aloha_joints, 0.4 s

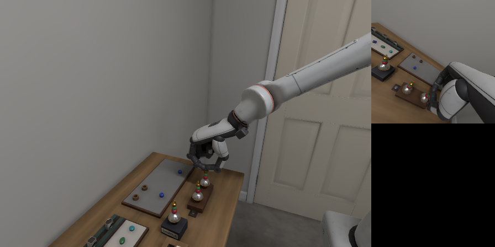R joints 10 -6 132 3 20 -15, 548 -53 83, 1 0 -100, 99 -11 1, 0, tips 24 56 153, 27 74 155, 9 64 89, -15 61 80, -32 59 72. Torso joints 461. Camera 391 516 497, 34 -85 -39, -93 -38 1
[0.170, -0.113, 2.302, 0.053, 0.346, -0.270, 0.00, 0.024, 0.056, 0.153, 0.027, 0.074, 0.155, 0.009, 0.064, 0.089, -0.015, 0.061, 0.080, -0.032, 0.059, 0.072, 0.461]

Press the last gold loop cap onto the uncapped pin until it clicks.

[0.171, -0.087, 2.332, 0.078, 0.298, -0.276, 0.00, 0.030, 0.088, 0.133, 0.034, 0.044, 0.133, 0.009, 0.064, 0.089, -0.015, 0.061, 0.080, -0.031, 0.059, 0.072, 0.460]
